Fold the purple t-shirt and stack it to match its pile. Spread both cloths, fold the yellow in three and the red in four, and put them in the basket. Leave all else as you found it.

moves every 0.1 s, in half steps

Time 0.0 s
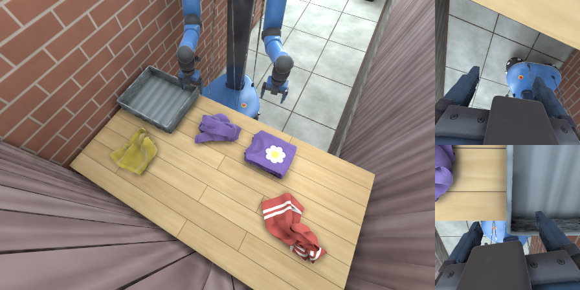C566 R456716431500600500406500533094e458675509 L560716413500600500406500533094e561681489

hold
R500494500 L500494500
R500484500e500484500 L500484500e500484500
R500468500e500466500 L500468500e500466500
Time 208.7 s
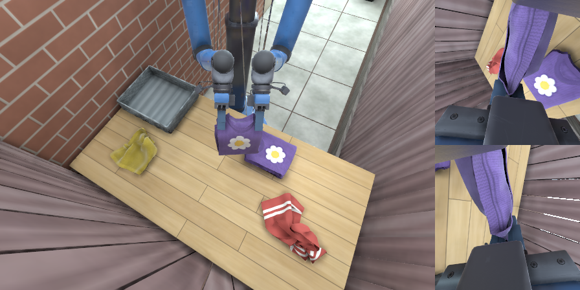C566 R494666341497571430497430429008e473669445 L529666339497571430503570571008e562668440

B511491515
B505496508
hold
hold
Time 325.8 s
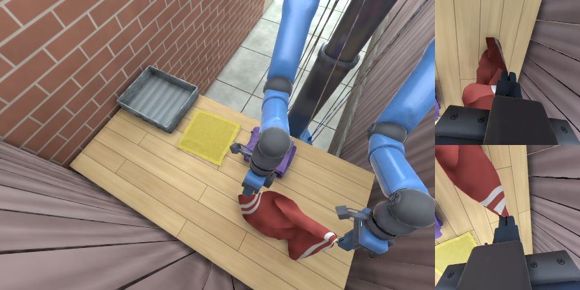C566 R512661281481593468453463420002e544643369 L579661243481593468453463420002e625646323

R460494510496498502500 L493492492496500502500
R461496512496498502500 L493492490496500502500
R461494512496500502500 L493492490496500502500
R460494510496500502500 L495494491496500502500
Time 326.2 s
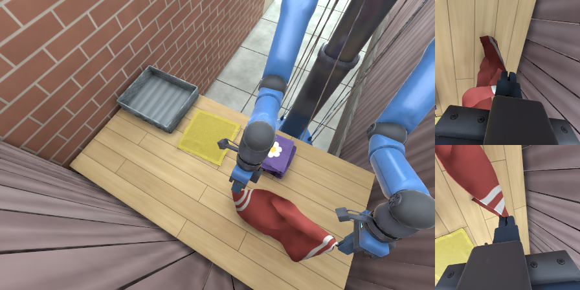C566 R504660284480592465454460421002e540643370 L577660241480592465454460421002e624645322

R462494509495500503500 L495494491496500502500
R465494510 L495494491496500502500
R479496507 L497494495
hold
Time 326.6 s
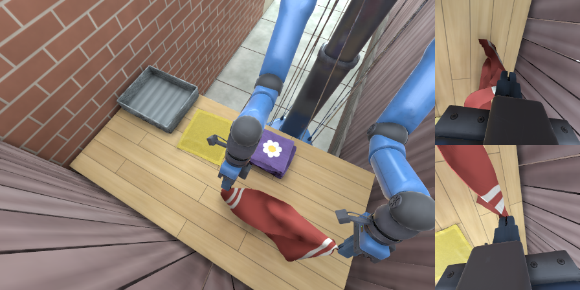C566 R496659285479591463455458422002e537643372 L576659239479591464454458422002e624644321

hold
hold
hold
hold
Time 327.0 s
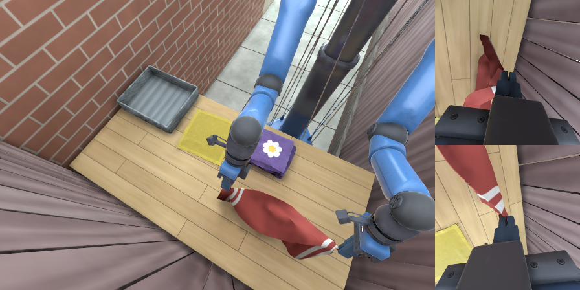C566 R497659285479591463455458421002e537643372 L576659239479591464454458422002e624644321

hold
hold
hold
hold
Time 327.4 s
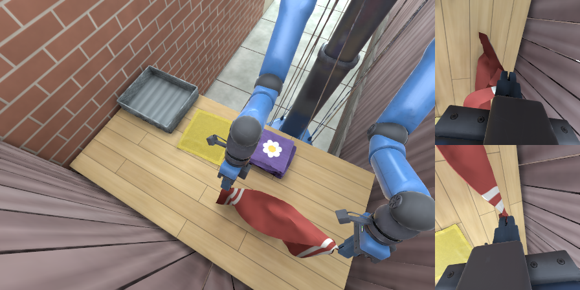C566 R496659285479591463455458421002e537643372 L576659239479591463454458422002e624644321

hold
hold
hold
hold
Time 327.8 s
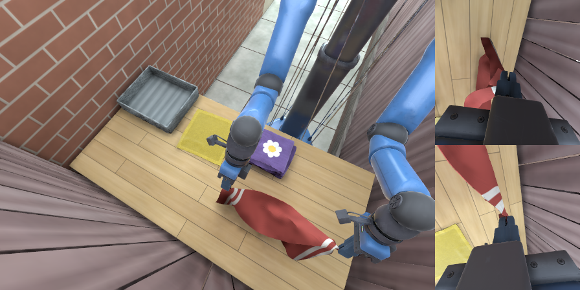C566 R497659285479591463455458421002e537643372 L576659239479591464454458422002e624644321

hold
hold
hold
hold
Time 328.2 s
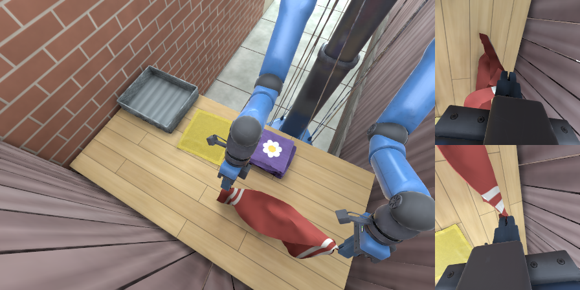C566 R496659285479591463455458421002e537643372 L576659239479591464454458422002e624644321

hold
hold
hold
hold
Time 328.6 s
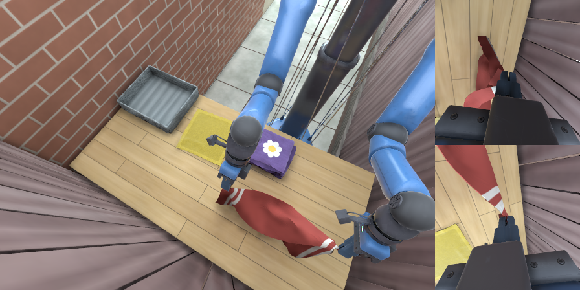C566 R496659285479591463455458421002e537643372 L576659239479591463454458422002e624644321

hold
hold
hold
hold
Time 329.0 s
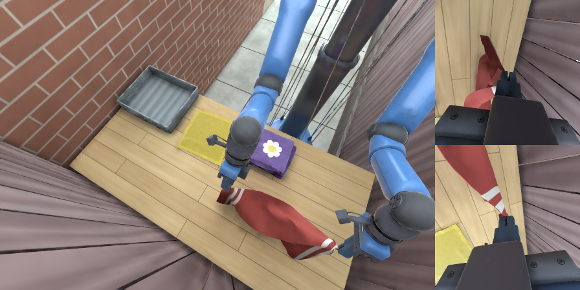C566 R496659285479591463455458421002e537643372 L576659239479591464454458422002e624644321

hold
hold
hold
hold
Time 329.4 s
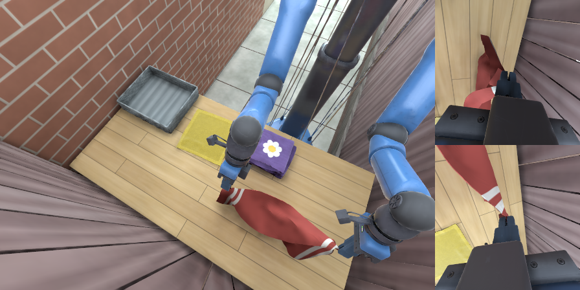C566 R496659285479591463455458421002e537643372 L576659239479591463454458422002e624644321

hold
hold
hold
hold
hold
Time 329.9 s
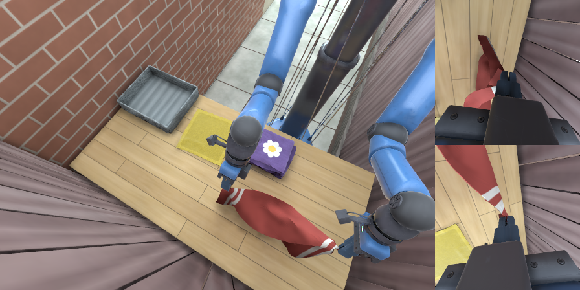C566 R496659285479591463455458421002e537643372 L576659239479591463454458422002e624644321

hold
R485498492494500501500 L490498490495500503500
R470498482490500503500 L480498476491500505500
R465498478491500505500 L476498472491500505500
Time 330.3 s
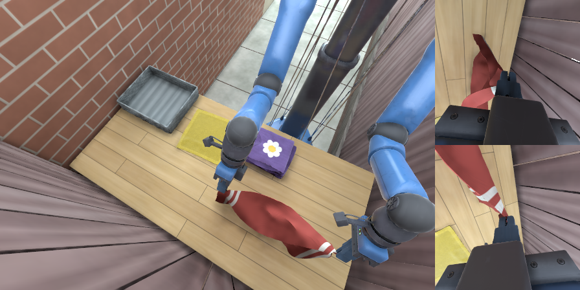C566 R492659283477589460455454423002e536643372 L574658236477589460455454423002e623644321

R465498478491500505500 L475498470491500505500
R465496478491500505500 L476498472491500505500
R467496477491500505500 L477498474492500507500
R468496479490500507500 L479496473490500507500
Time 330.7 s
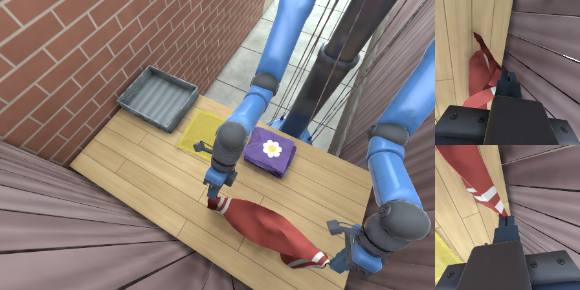C566 R485658278474585454457447426002e533641371 L568658229473585455457447426002e621641319

R468498479490500507500 L479498473489500506500
R468498479491500505500 L477498474491500505500
R468496479491500505500 L476496472491500505500
R469498476489500506500 L475496470489500506500
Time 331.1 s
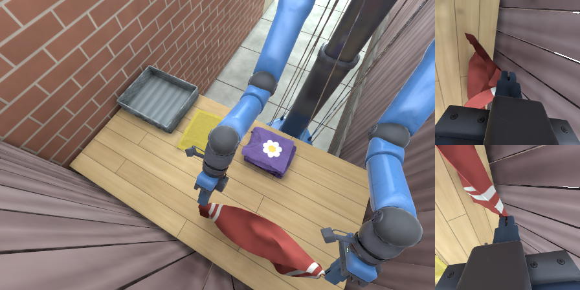C566 R478658273471581449460441430002e530638370 L563658223470581449460441430002e620639317

R471500475489500506500 L476500472489500506500
R471498475489500506500 L478500471489500506500
R471496475489500506500 L477498469489500506500
R472498474491500505500 L476498472489500506500
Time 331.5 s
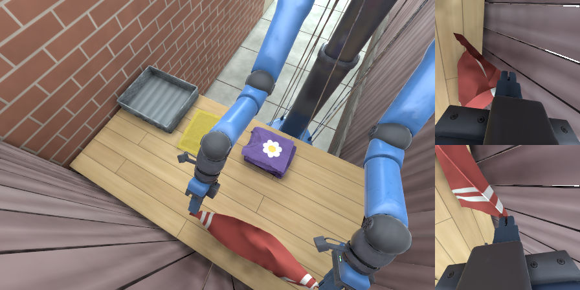C566 R471658267468575443462434435002e528636368 L557658216467575443462434435002e618636315

R471500472491500505500 L476498472491500505500
R471500472489500506500 L477498469491500505500
R472498474489500506500 L477498469490500507500
R472496474489500506500 L478498471490500507500
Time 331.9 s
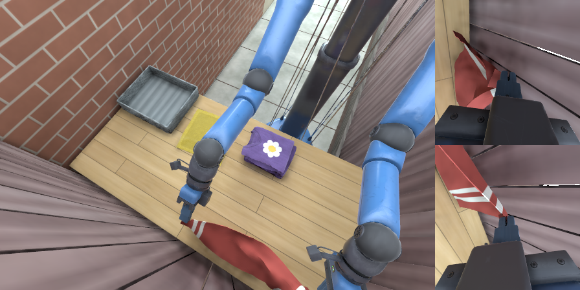C566 R464658261465570437465428440002e525632366 L552658210464570438465428439002e616632313

R473498476492500507500 L480498475489500506500
R483498486496500505500 L487498484
hold
R501498502498500501500
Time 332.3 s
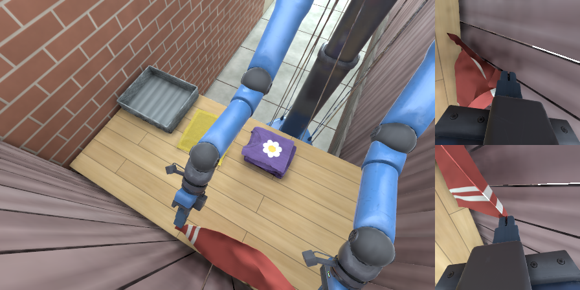C566 R461658258463567436467426442002e524629364 L549658207463567436467426442002e614630311

hold
hold
hold
hold
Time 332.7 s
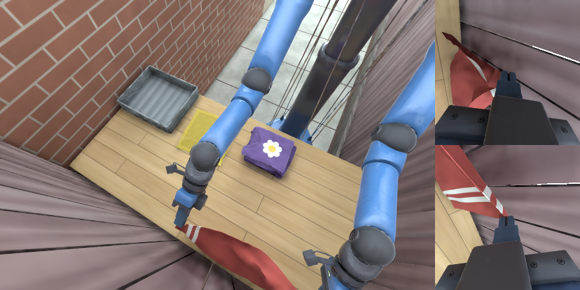C566 R461658258463567435467425442002e524630365 L549658207463567436467426442002e614630311

hold
hold
hold
hold
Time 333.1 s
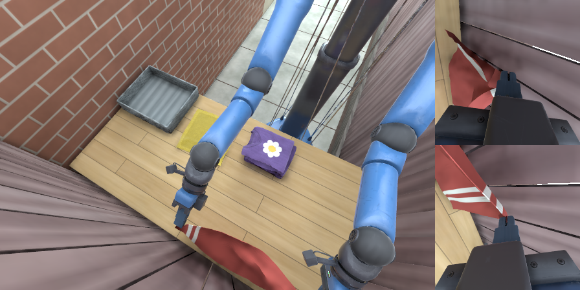C566 R461658258463567435467425442002e524630365 L549658207463567436467426442002e614630311

hold
hold
hold
hold
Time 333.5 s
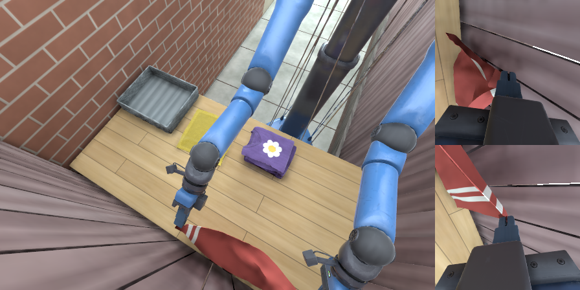C566 R461658258463567435467425442002e524630365 L549658207463567436467426442002e614630311

hold
hold
hold
hold
